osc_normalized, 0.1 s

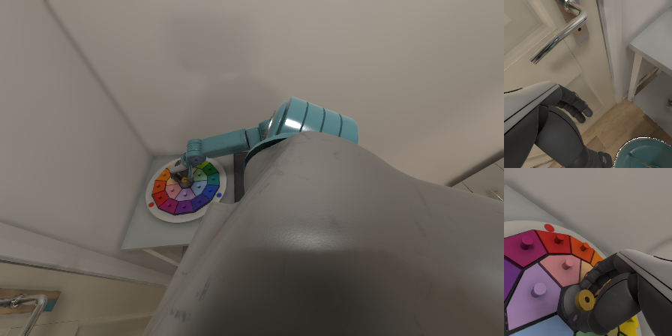R 462 -386 54, -1 -1 -100, 100 6 -1, 35, tips 15 22 124, 24 71 125, 6 71 125. L 312 108 172, -37 -30 -88, -87 -22 44, 60, tips 15 -9 124, 21 -84 125, 4 -84 125. Base. Head -73 52. Camera 57 -72 672, 18 -59 -78, -96 -29 0

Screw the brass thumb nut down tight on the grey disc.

[0.001, -0.003, -0.003, -0.003, -0.007, 0.188, 0.27, 0.000, 0.000, 0.000, 0.000, 0.000, 0.000, 0.000, 0.000, 0.000, 0.000, 0.000, 0.000, 0.000, 0.000, 0.000, -0.25, 0.000, 0.000, 0.000, 0.000, 0.000, 0.000, 0.000, 0.000, 0.000, 0.000, 0.000, 0.000, 0.000, 0.000]
